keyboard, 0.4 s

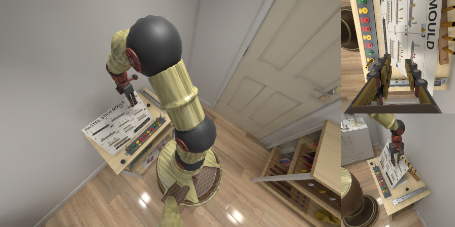R -258 670 484, 0 100 0, -75 0 66, 28. Base. Camera 1755, 0 86 51, 100 0 0

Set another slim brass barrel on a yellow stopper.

> a85 r23 w27
